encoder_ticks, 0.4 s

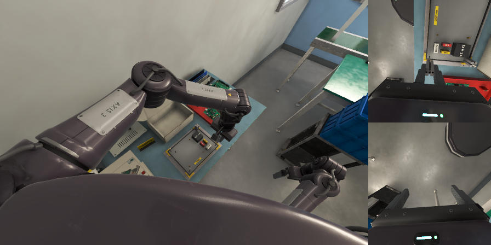R joints -4 -6 48 102 -12 -96 -36, 317 -469 48, 0 0 -100, 0 100 0, 110. L joints 84 -13 -114 64 -67 4 133, 444 -117 114, 0 0 -100, 59 80 0, 19. Torso joints 843. Base. Head 10 58. Camera 123 9 739, 52 9 -85, 17 -99 0
2007,1982,2595,3212,1910,960,1635,110,3007,1898,755,2774,1285,2097,3557,19,843,0,0,2048,2161,2707

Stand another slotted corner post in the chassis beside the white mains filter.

2007,1982,2595,3212,1910,960,1635,110,2981,1886,737,2743,1303,2091,3539,0,843,0,0,2048,2160,2707
